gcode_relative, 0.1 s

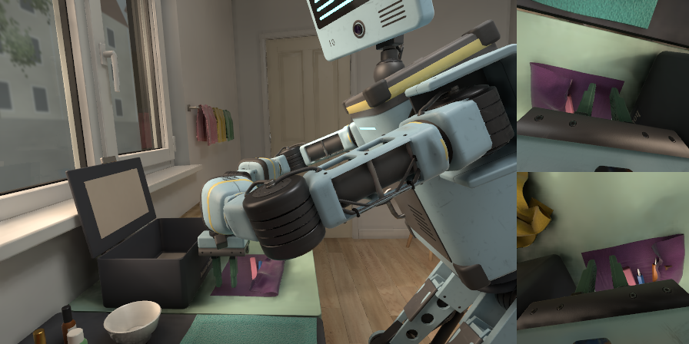R 518 -103 26, 0 0 -100, -100 1 0, 25. L 517 101 27, 0 0 -100, 100 -2 0, 27. Base. Camera 332 792 389, 13 -98 -14, -99 -13 -5

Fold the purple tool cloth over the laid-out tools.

T1 G91 G1 X-13.7 Y0.4 Z3.2 A0.0 B-0.3 C0.2 S25.3
T2 G91 G1 X-9.1 Y-0.7 Z3.4 A0.0 B-0.2 C0.1 S28.4
